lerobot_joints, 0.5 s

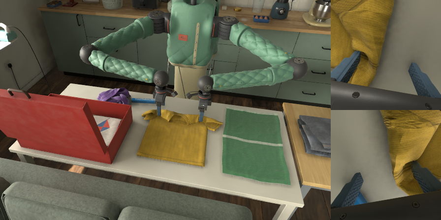R joints 81 40 -90 118 80 -88 -11, 655 -85 824, 1 -1 -100, 100 -2 1, 89. L joints 84 48 -93 120 82 -85 -16, 653 155 824, 1 0 -100, -100 -3 -1, 89. Torso joints 577. Base. Camera 1752 170 1739, -76 -16 -64, -21 98 1
{"right_j1.pos": 80.8, "right_j2.pos": 40.3, "right_j3.pos": -89.6, "right_j4.pos": 118.0, "right_j5.pos": 80.0, "right_j6.pos": -88.5, "right_j7.pos": -11.3, "right_grip.pos": 81, "left_j1.pos": 83.7, "left_j2.pos": 47.8, "left_j3.pos": -92.9, "left_j4.pos": 120.1, "left_j5.pos": 81.6, "left_j6.pos": -85.2, "left_j7.pos": -15.8, "left_grip.pos": 81, "t1.pos": 577.4, "forward.pos": 0.0, "left.pos": 0.0, "turn_left.pos": 0.0}

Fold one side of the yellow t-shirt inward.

{"right_j1.pos": 80.2, "right_j2.pos": 39.8, "right_j3.pos": -89.4, "right_j4.pos": 121.3, "right_j5.pos": 80.2, "right_j6.pos": -89.1, "right_j7.pos": -8.4, "right_grip.pos": 81, "left_j1.pos": 83.2, "left_j2.pos": 47.7, "left_j3.pos": -92.8, "left_j4.pos": 123.6, "left_j5.pos": 81.4, "left_j6.pos": -85.7, "left_j7.pos": -13.5, "left_grip.pos": 81, "t1.pos": 577.4, "forward.pos": 0.0, "left.pos": 0.0, "turn_left.pos": 0.0}
